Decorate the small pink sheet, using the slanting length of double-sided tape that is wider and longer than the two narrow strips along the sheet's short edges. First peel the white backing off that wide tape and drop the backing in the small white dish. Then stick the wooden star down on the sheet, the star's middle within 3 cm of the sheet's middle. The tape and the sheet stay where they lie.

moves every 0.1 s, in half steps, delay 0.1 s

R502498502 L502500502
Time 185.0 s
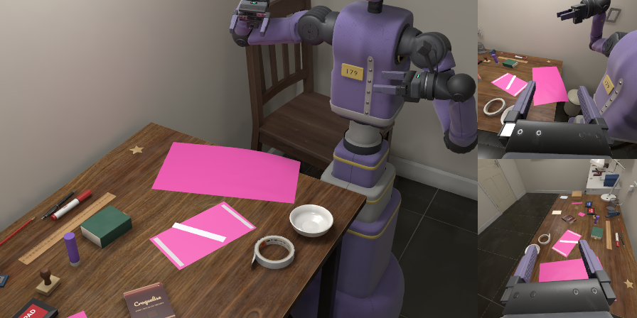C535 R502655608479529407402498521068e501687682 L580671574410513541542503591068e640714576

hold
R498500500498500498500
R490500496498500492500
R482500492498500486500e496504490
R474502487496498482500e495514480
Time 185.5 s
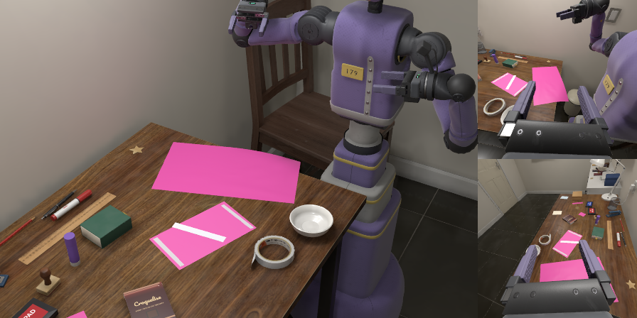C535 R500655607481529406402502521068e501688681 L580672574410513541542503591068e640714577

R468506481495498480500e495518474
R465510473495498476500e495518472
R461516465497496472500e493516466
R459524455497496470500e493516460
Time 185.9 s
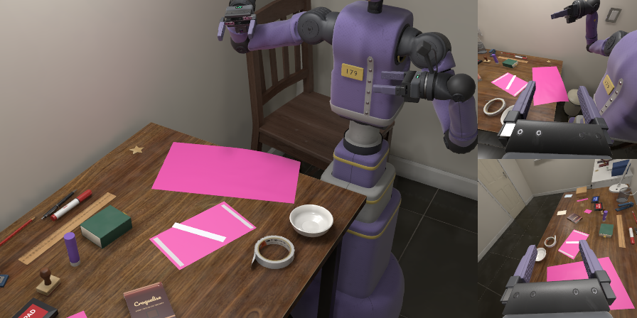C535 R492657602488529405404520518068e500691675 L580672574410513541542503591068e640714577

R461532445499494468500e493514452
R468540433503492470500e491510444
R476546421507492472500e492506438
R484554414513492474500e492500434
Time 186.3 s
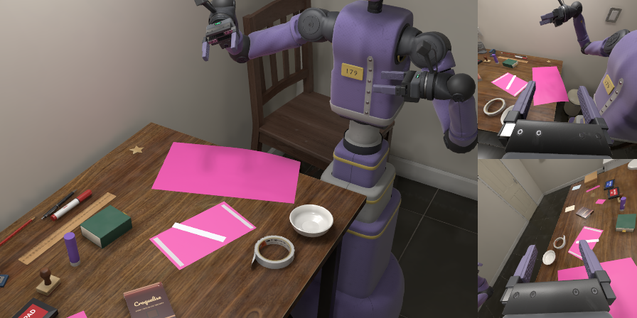C535 R483665588500531405410542513068e498694663 L580672574410513541542503591068e640714577

R496558408517492480500e494494430
R506560406518490486500e496486428
R512562408522492493500e498478428 L504498502
R514562414526494499500e500472430
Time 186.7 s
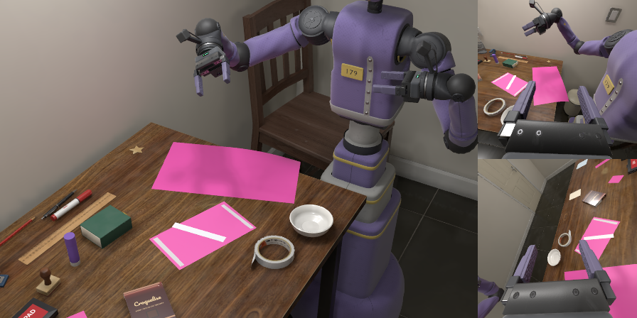C535 R482678567513542410416553513068e496691648 L580672574410513541542503591068e640714577

R514558424528494507500e502464432
R508552436528496515500e506458436
R497544450528500519500e510456442
R487534464525504525500e509454448
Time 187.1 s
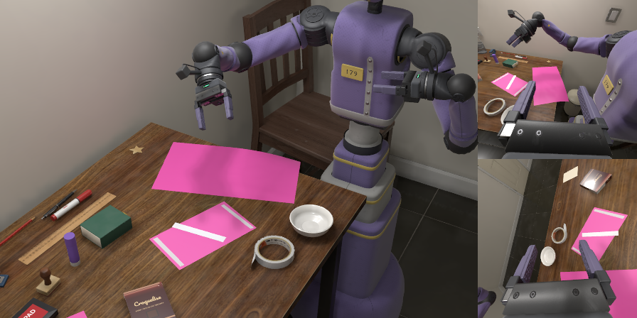C535 R483691551513561422413544520068e497682635 L580671574410513541542503591068e640714577

R477522475523506529500e511452454
R466510485521508529500e515454460
R460500495517510528500e513456464
R458492501515510528500e515460472
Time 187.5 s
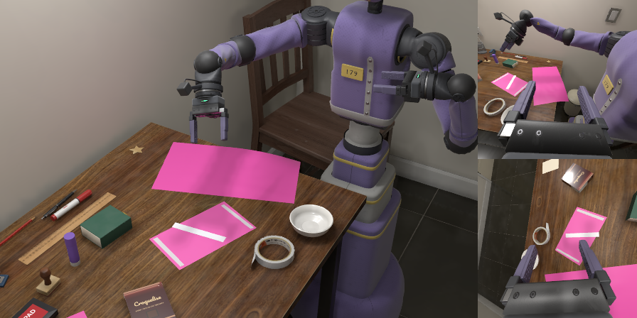C535 R477696545497575434407522530068e499673627 L580672574410513541542503591068e640714577

R462486505513510524500e517468474
R468482507509508520500e515474480
R474484509506506516500e510482488
R484488508504504510500e510488490
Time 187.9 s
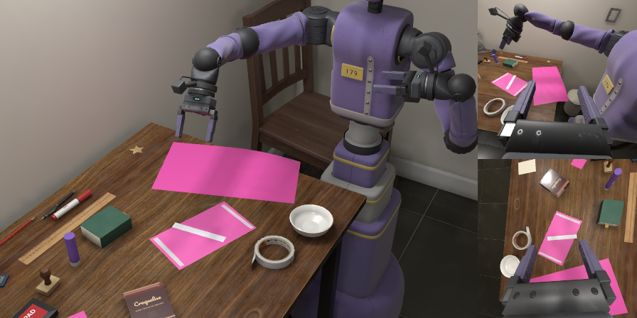C535 R468694546480579442407503537068e500667624 L580672574410513541542503591068e640714577

hold
R502498504500502502500
hold
hold
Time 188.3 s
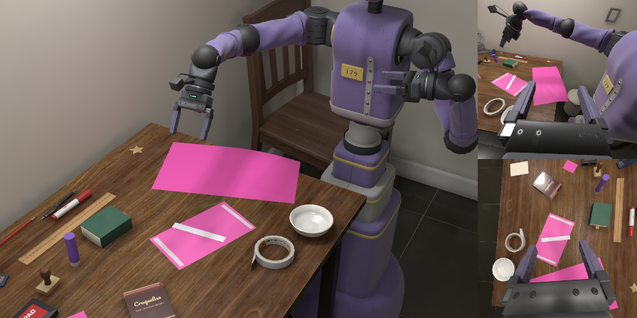C535 R466693546476579443408500539068e501666624 L580671574410513541542503591068e640714577

hold
hold
R504498506
R506498508
hold
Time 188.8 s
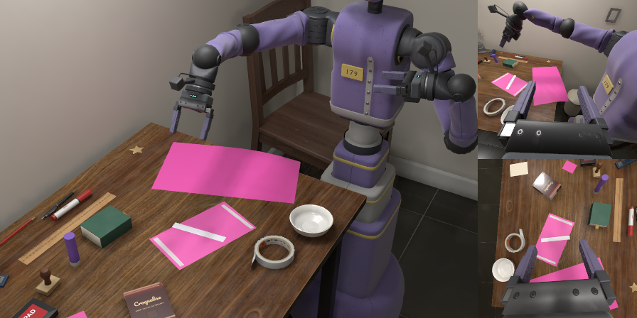C535 R467693547476579443408500539068e500666625 L580672574410513541542503591068e640714577

hold
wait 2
L498496498502502502500
L488492492506504504500
L474486483510506506500
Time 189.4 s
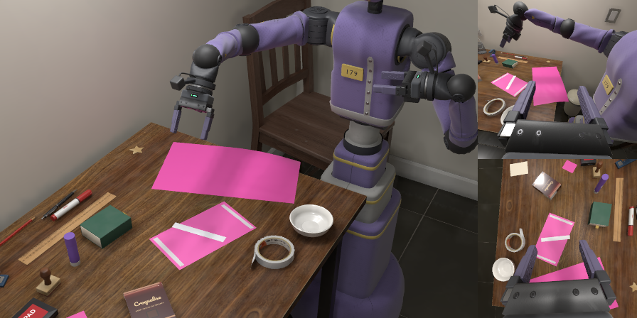C535 R467693547476579443408500539068e500666625 L579671573410512542543502590068e639713576

L461482475516508508500
L445480471520512509500
L427480470520514507500e447478465
L407484470520512501500e443468460
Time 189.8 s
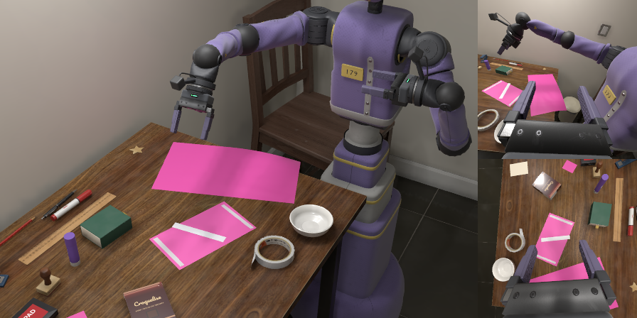C535 R467693547476579443408500539068e500666625 L569667567414501551551493586068e629710570

L391492473520510493500e435460460
L376504481516508486500e429452464
L368520489509504478500e429442468
L370534491499498472500e431434472
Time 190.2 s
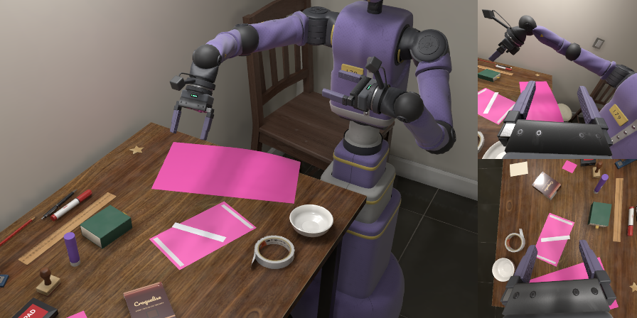C535 R467693547476579443408500539068e500666625 L543667562419500558557478579068e614700562

L380548487491492466500e437428476
L397556479483484464500e440424482
L417558464473478463500e448424491
L441554448467476467500e456428499
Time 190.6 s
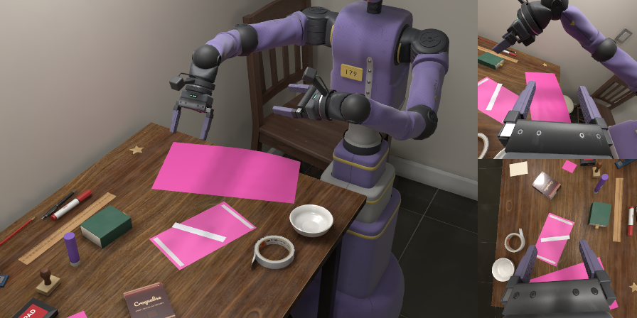C535 R466693547476579443408500539068e500666625 L517678559419526552545472585068e601684558

L462544435463474471500e460434505
L480528431463472475500e468442507
L496514434466476481500e474450507
L503504444472480485500e478460509
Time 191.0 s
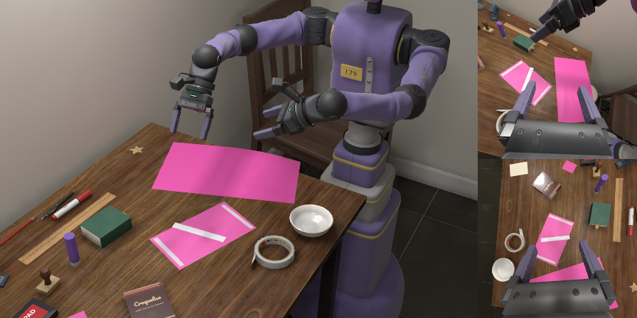C535 R466693547476579443408500539068e500666625 L508687545420553527525489596068e595672559

L507498460480486491500e480472507
L507496480488492496500
hold
hold
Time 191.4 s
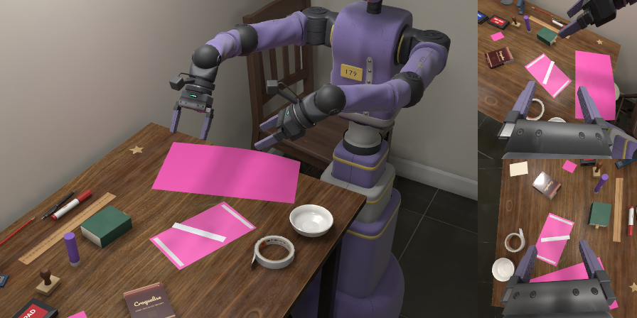C535 R466693547476579443408500539068e500666625 L508687537421560513516500599068e594668560

hold
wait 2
R506500504 L506500504
R506506504e504508490 L506508504e492512504
R506518504e504520490 L506518504e494524502
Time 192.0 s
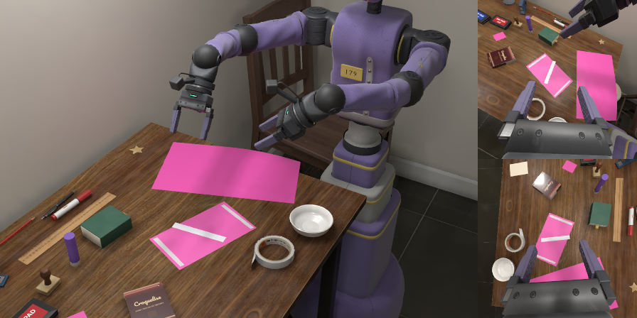C535 R466693547476579443408500539068e500667625 L508688537421560513516500599068e594669560

R506526504e502532490 L506526504e494532498
R506536502e500540490 L506536504e496540496
R506544502500500500500e500548490 L506544504e496550496
R504550504e498550492 L506550504e496552496
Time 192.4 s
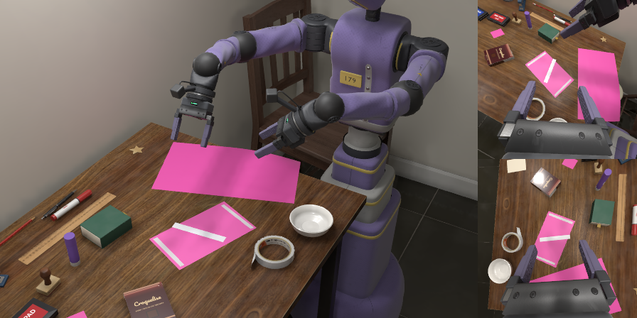C535 R466701547476579444408500539068e499675626 L508695537421561513516500599068e595678558

R504544504e498544492 L506544504e496544496
R504536504e500540490 L506536504e496542496
R506532502e500538490 L506532504e494538496
R506534502e500538490 L504532504e492536496
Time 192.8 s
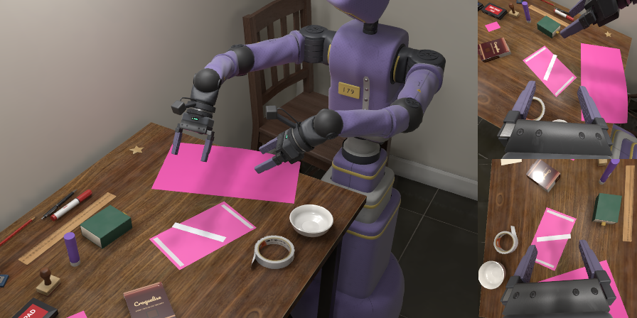C535 R466710547476579444408500539068e497685626 L508705537421560513516500599068e596687556

R506534504e498540490 L504534504e492538496
R504534504e498540490 L504534504e494540496
R504534502e498540490 L506534502e494540496
R504536502e498540490 L506534502502500500500e494540496
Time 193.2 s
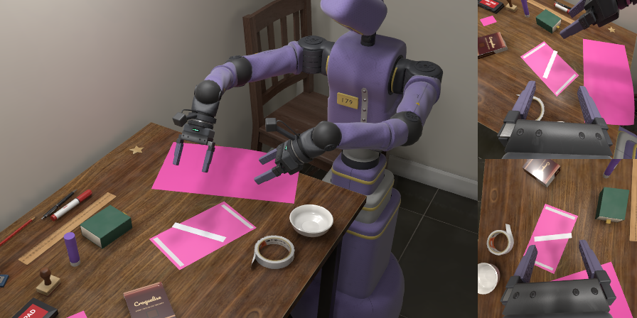C535 R466718547476579444408500539068e496693627 L508713537421560513516500599068e596695555

R506534502e498540490 L504534504e494540496
R506534504e498540490 L504536504e494542494
R504534504e498540490 L504534504e496542494
R504536502500500500500e498542490 L504536504e496542494
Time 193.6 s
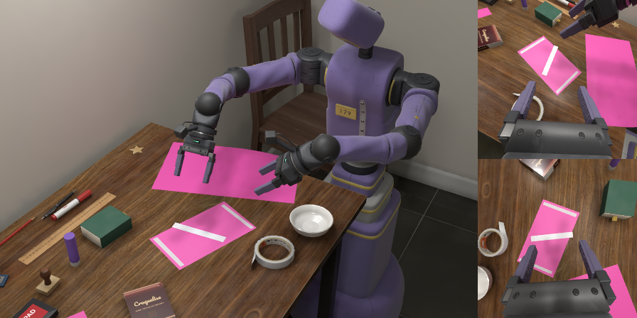C535 R467727547476579444408500539068e494702627 L508721537421560513516499599068e597704553

R504536502e498544488 L506536502e496544494
R504532502e498542490 L506534502e494542494
R504534502e498540490 L504534504e494540494
R504534502e496540490 L504534504e494540494
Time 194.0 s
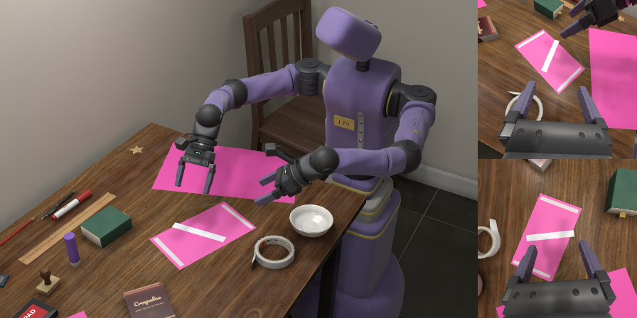C535 R467735547476579444408500539068e493711627 L508729537421560513516499599068e598713551

R504534502e496542490 L504534502e494542494
R504534502e496542490 L504534502e494542494
R504534504e496544492 L504534504e494542494
R504532504e496542492 L504532504e496542494
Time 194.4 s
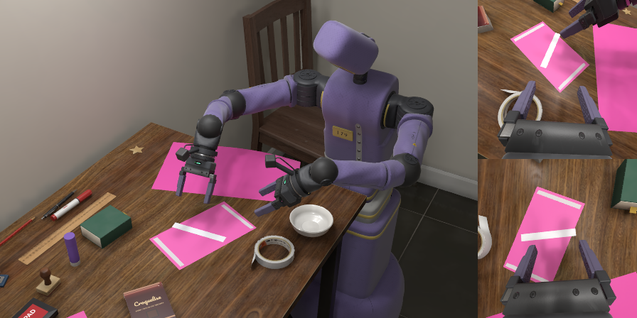C535 R467743547476579444408500539068e491720627 L508737537421560513516499599068e598722549

R504532502e496542490 L504530504498500500500e494542492
R504524502e496542488 L504524502e494540492
R504512502e498532488 L504514502e494528496
Le494514500
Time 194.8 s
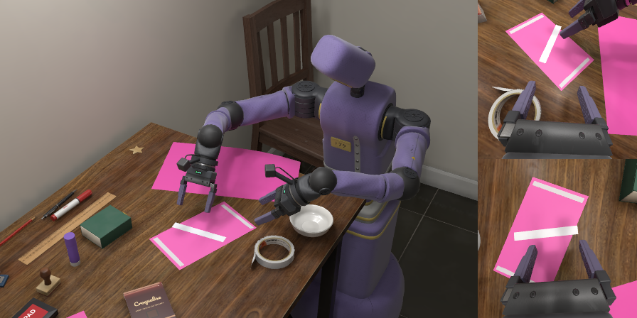C535 R467749547476579444408500539068e490728627 L508744537422561513516500599068e598729547

hold
L504500504
hold
hold
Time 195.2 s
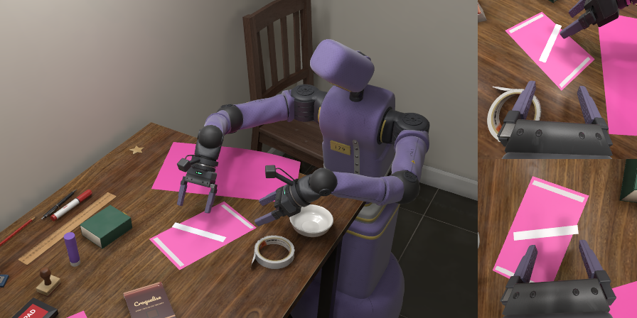C535 R467749547476579444408500539068e490729627 L508743537421561513516500599068e598729547

R500504498498500500486 L496506504500496502486
R496508494498500500473 L486514506500490502471
R490516488 L474524509500484500500
R487522480500500502480 L466532511500478500475
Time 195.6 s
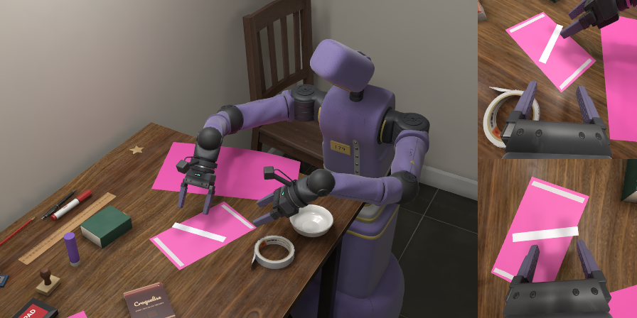C535 R466750546476579443408500539047e490729625 L506746538421560509511500599049e596730547

R485526478 L462536513500476502500
R485524480 L462534513500476502500
R488518486 L472524509500482500500
R494510492 L484514508498488500500
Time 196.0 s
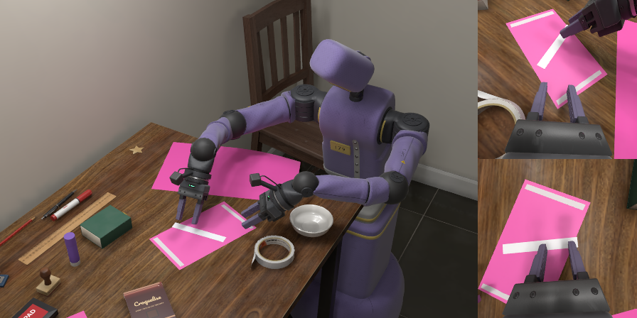C535 R461756541476579443408500539034e493730620 L497754540420560496494499600032e590732550

R500504498 L496506506
L502500504500498502500
hold
hold
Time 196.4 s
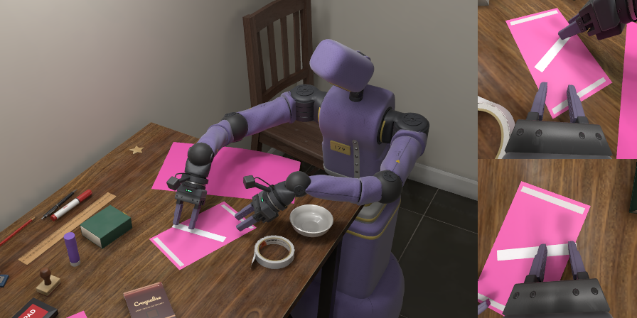C535 R460757540476579443408500539034e493731619 L495755541420560492490500599032e589732550

hold
R504502502
R504506502
R506506502
R506506502
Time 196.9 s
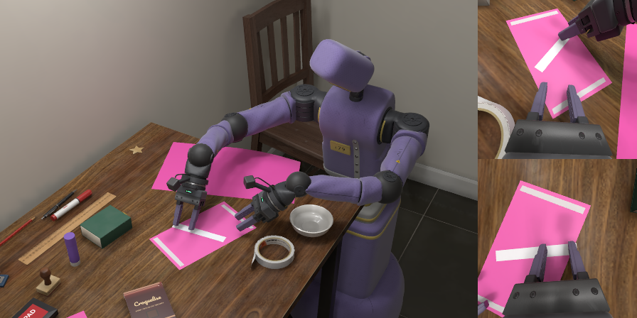C535 R460758540476579443408500539034e493731619 L495755541420559492490500600032e589732550

R504510502
R504498502500500500500
hold
hold
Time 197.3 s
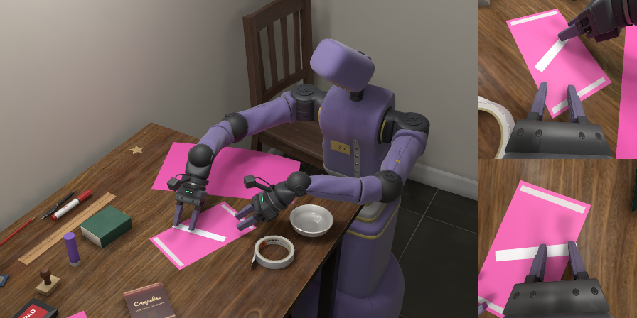C535 R460758540476578443408500539034e493731619 L495755541420560492490500600032e589732550

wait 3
R504500504
R504502504
hold
R506500502
R508492500
